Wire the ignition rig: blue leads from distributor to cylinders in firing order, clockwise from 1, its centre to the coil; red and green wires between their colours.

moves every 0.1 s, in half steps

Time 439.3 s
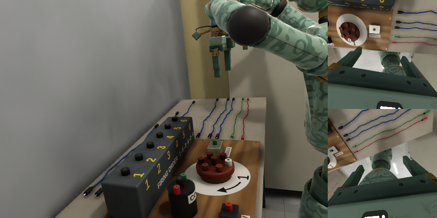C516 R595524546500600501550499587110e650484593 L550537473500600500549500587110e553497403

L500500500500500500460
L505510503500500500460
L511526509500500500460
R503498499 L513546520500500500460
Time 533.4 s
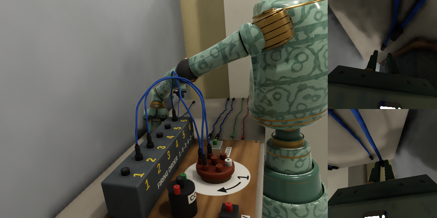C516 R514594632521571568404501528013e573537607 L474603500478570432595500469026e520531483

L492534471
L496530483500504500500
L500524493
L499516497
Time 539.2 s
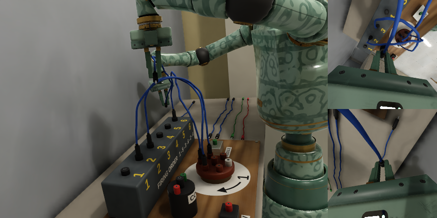C516 R492578538508600504403508478013e546531581 L493524424496599490600504505014e547485383

hold
hold
L504498498
hold
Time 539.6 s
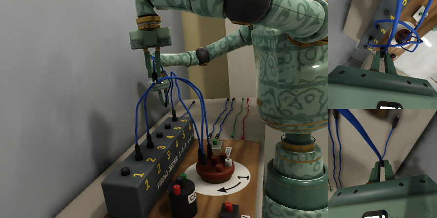C516 R492578539508600504403508478013e546531581 L492524425496599490600504505014e546485383

hold
R499496483494498498500 L506512494506500502500
R497492460488498497500 L514528485513498501500
R497490438483496496500 L523542475522498500500
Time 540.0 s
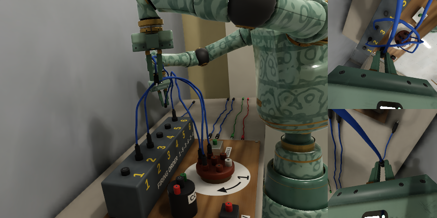C516 R492578535509600499403509477013e545531579 L494527424496600494600505505014e548488380

R497488424479494496500 L528554471526498500500
R497486412473494494500 L536566471531498501500
R496484407468494494500 L540572471533498500500
R498482404468494494500 L543572473535496501500
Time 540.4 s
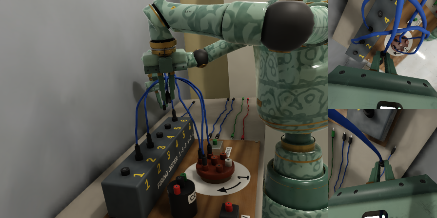C516 R491575516514597481405508471013e542531569 L501541418495599516600503508014e560501366

R500482405468494494500 L546572477535496501500
R501482406468494494500 L550574482535498501500
R504482410468494494500 L552574486535496501500
R505482411468494494500 L554574490534496503500
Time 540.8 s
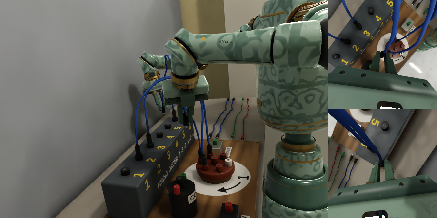C516 R491571495521589459407506465013e540532558 L512558414494591541599502511014e578509356

R507482412470494495500 L556574494534496503500
R508482417470494495500 L558572499532496502500
R510482426473496494500 L558568502531498501500
R510486440479496496500 L550556504525498502500
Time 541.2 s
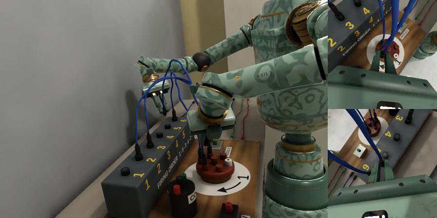C516 R494567477528576442409502459013e540533547 L524574413491578562599500514014e592509352

R508488455483496496500 L540544504518498502500
R505492470489498498500 L528530504512500500500
R504496483494500498500 L517516504507500500500
R503498492 L508508503
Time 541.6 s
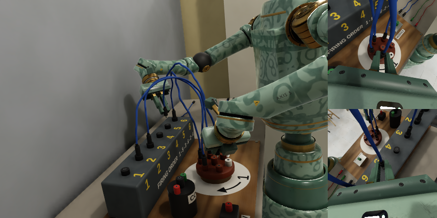C516 R495566470530571436409501458013e540533542 L530581414490571570599499515014e595509352

hold
hold
hold
R502506501 L502506501
R503514499 L502514501
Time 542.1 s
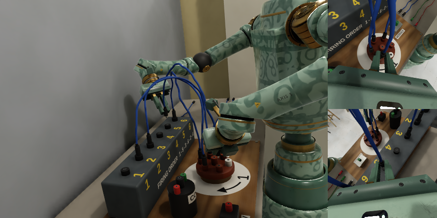C516 R495566469531570436409501458013e541533542 L531582414490571570599499515014e595509352

R503518499 L502518501
R500520500501500503500 L500518500497500501500
R499518502 L500516500
R502514501 L502514501
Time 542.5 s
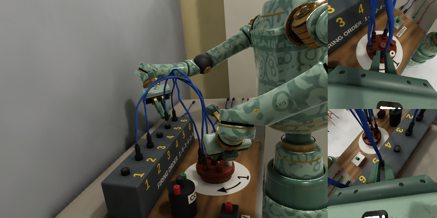C516 R495571469530571436409500457013e541535541 L531587414490571569599499515014e594511352

R502512501 L502512501
R500512500 L501512498
R500514500 L501514498
R502516501 L502516501
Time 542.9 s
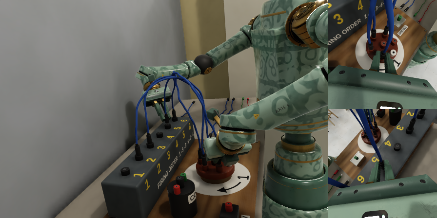C516 R495573469530570436409499458013e542535541 L531589414490571569599500515014e593512352

R502522501 L502520501
R502530501 L502526501
R502534501 L502532501
R502538501 L502536501
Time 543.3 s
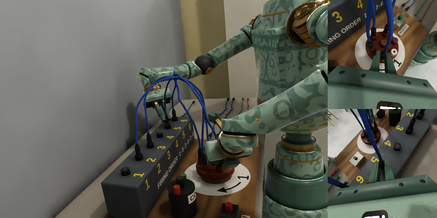C516 R495574469529569434409498458013e542536540 L531591414489570570599501515014e592513353

R502536501
L502532501495500497500
hold
hold
R502522501 L502522501
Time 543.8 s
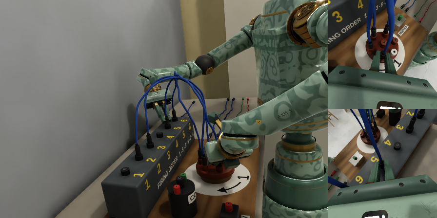C516 R495575469529569434409498458013e542536540 L531591414489570571599500516014e592513353

R502512501 L502512501
R502504501 L502504501
R502498501506500499500 L502496501
R502496501
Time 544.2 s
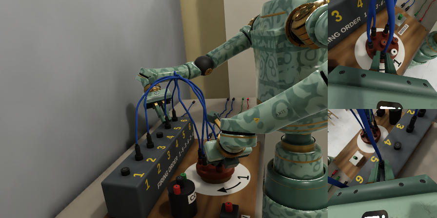C516 R495575469530570435409500458013e542537541 L531591414490571569599499515014e593513352

L502494501
hold
hold
R502498501500500500510 L502496501500500500510
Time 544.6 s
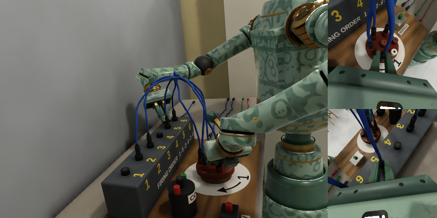C516 R495575469530571436409500458013e542536541 L531591414490572569599499515014e593512352

R501498503500500500508 L503496499502500501507
R499492509 L502492494
R496488514 L503488485
R490476522 L505476474
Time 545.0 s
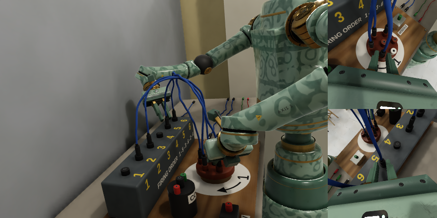C516 R494573471530570436409500458021e542536541 L531588412489571570599500515021e594511352

R488466533502500501500 L505464467498500499500
R490466546509502501500 L494452472491502499500
R493470555517504504500 L480440483484502499500
R497482567523504505500 L462430492479502499500
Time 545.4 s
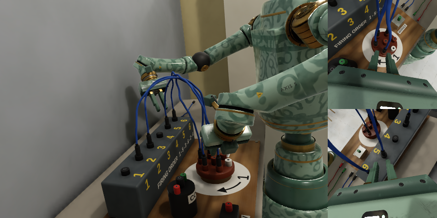C516 R492565481527577442408501460021e540533548 L528577406490577563599500515021e597507351

R502494575526504505500 L449422505478502498500
R504502579526506505500 L443420515475502498500
R506506580526506505500 L439422520475502498500e436508514
R507510578526506505500 L440422526475502498500
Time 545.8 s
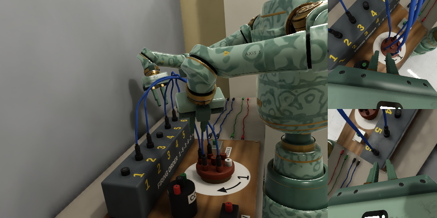C516 R492566499521588457407505465021e541532561 L515559409493587548599501513021e588508353

R508512576526506505500 L441420529475502498500
R509514575526504505500 L445422534475502498500
R508514572527504503500 L450422537475502498500
R508514569528506504500 L455422540475502498500
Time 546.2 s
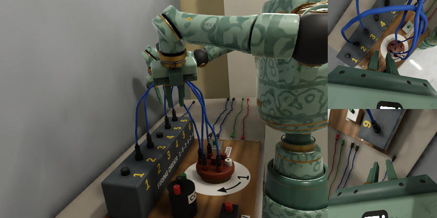C516 R493569515516595474405508470021e542531571 L503542417495595531599502511021e568506361

R508514565527506506500 L460422541475502498500
R506514556526506505500 L467428540477500499500
R506512547523506505500 L476440537479500499500
R505508532517504504500 L486456529484502499500
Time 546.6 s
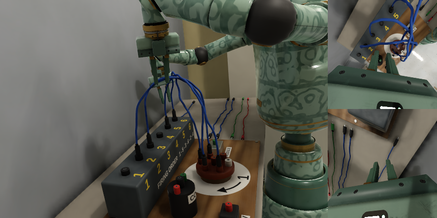C516 R494572527511599491403508476021e544529578 L496527425496599514600503509021e553496373

R504506519512502500500 L493468519488502500500
R503502509507500500500 L498484511
R501500503
L501500498500500500500
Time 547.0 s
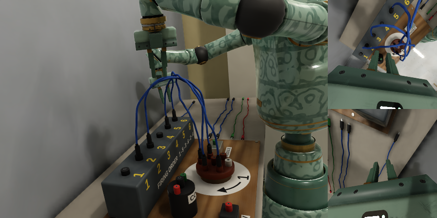C516 R495573529510599496403509476021e544528579 L496524427496599511600503509021e550492377

hold
B500500499
B501497491
B502493476
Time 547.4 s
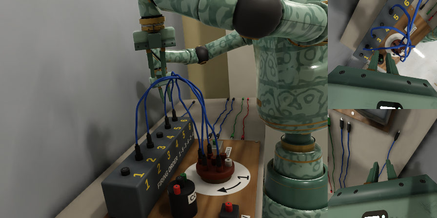C516 R495573531510599496403509478021e545528580 L494524430496599511600503507021e549492378

B502488460
B503484446
B504482438
B504481435
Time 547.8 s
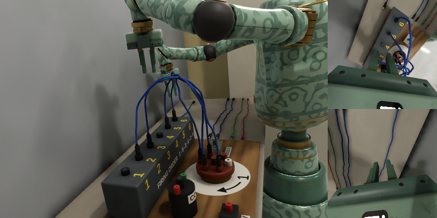C516 R502573556510599494401509493021e559528597 L486524456498599511600503492021e532492397

B503482436
L503498499 B503484442
B503487454
B502490469
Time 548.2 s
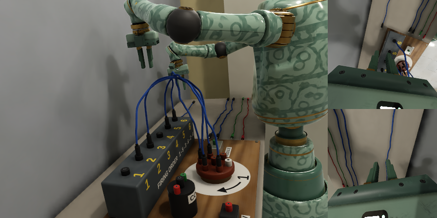C516 R515573584508599492401509510021e578528614 L482524488500599511597503475021e516492422

B501495485
hold
hold
hold
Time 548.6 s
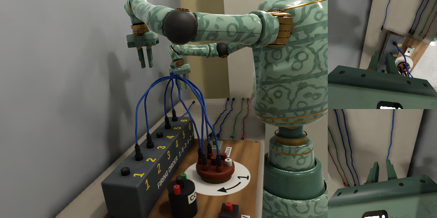C516 R517573588508599492401509512021e581528617 L482524492500599511596503473021e515492426

hold
hold
hold
hold
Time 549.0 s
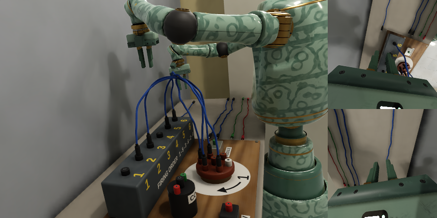C516 R517573588508599492401509513021e581528617 L482524492500599511596503473021e515492426

R503502509506502499509 L498510511494500501510
R508508522510502499500 L496524524491500503500
R510514533516504498500 L494540539484502506500
R513516539521504497500 L491554547478502508500
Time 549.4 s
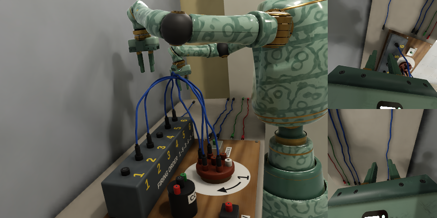C516 R519575593509600501402509516030e582528618 L480531499497600502596503471031e512493433

R515520547525504495500 L492564552476502508500
R516524553528506494500 L494572553473502509500
R516526556529506495500 L495578552470502509500
R517526559531506496500 L496582550469502511500
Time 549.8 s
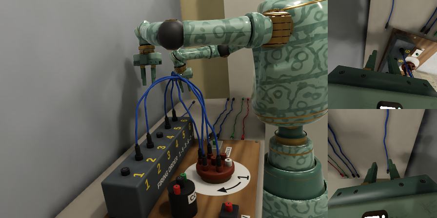C516 R522581605513597522403509521030e583528619 L479547510492598480595502470031e509497451

R517528559531506496500 L501584546471502512500
R515528557529508495500 L504586541472502510500
R515530557529506495500 L506588535470504509500
R516532556529506495500 L508590529470504509500
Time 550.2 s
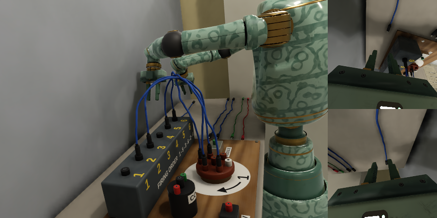C516 R525588618518589542404506528030e584530619 L479567519484590459594501467031e510505471

R516532556528506497500 L513590525472502510500
R514530556528506497500 L516590520472502510500
R513532554527506496500 L517590514475502510500
R513530549524504496500 L519586507477502509500
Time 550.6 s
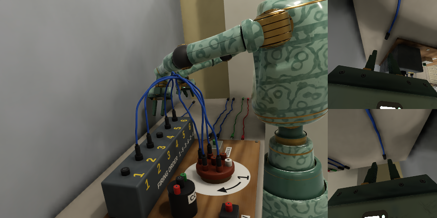C516 R528595631523578558406503534030e584534617 L482587523478578441594500466031e518519489

R512526541521502497500 L517574504481502507500
R508522531516502498500 L516558501485502505500
R506514520510502499500 L512540500491502503500
R504506512 L507524500495502504500
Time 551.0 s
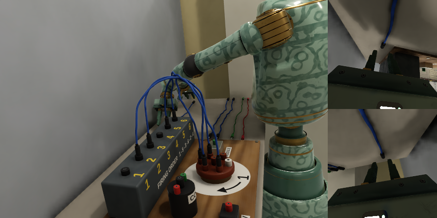C516 R529599637525571566406501535030e584537615 L485598523475571434594500465031e528530500

R502502504502500501500 L504510498
hold
L500500500500500500500
hold
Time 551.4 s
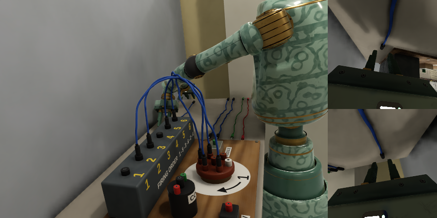C516 R529599637525571566406500535030e584537615 L485599523475570433594500465031e529531500

hold
R506506513500500500496 L495504485500500500495
R510512528 L489512469500502500500
R514522538 L484524461
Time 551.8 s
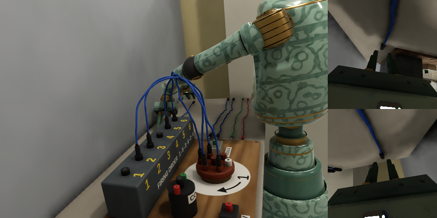C516 R531601641525571566406500535026e585537615 L484601519474570434593500464026e527531497

R516530539 L484530461500502500500
R512534529 L488532471500504500500
R508530517 L493532481
R503524507 L498524492500502500500
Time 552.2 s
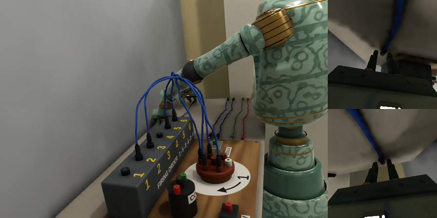C516 R533609647525571566406500535026e586540615 L481608513473570434593500462026e526535493

R502516501 L501516498
R501508498 L502508501
hold
R500502500500500500500
hold
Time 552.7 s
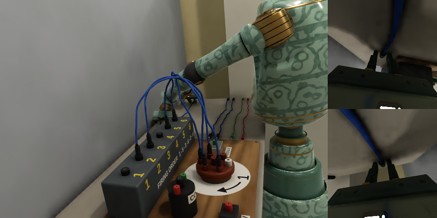C516 R533610647525571566406500535026e586541614 L481609513472570434592500462026e527536494

hold
R500502500500500500474 L502502501501500498475
R500500500 L502500501
hold
